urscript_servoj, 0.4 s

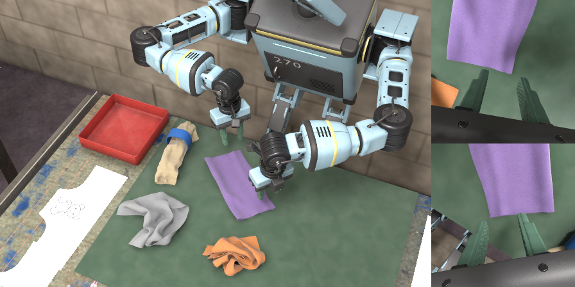R joints 119 36 -88 119 90 -86 33, 430 -104 938, 6 9 -99, 77 -63 -1, 40. L joints 121 18 -91 75 99 -89 -72, 570 72 937, -8 -8 -99, -78 62 1, 40. Torso joints 394. Base. Camera 1405 362 2158, -58 -31 -75, -44 90 -3
servoj([2.0854, 0.6287, -1.5402, 2.0847, 1.5666, -1.5087, 0.5729]) # right
rq_move(162) # right
servoj([2.1060, 0.3161, -1.5945, 1.3007, 1.7272, -1.5559, -1.2578]) # left
rq_move(161) # left
set_torso([0.394])
set_base([0.000, 0.000, 0.0000])

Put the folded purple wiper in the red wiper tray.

servoj([2.0863, 0.6369, -1.5446, 1.9773, 1.5965, -1.4798, 0.2191]) # right
rq_move(155) # right
servoj([2.1077, 0.3671, -1.5914, 1.4326, 1.7190, -1.5161, -0.9402]) # left
rq_move(155) # left
set_torso([0.393])
set_base([0.000, 0.000, -0.0001])
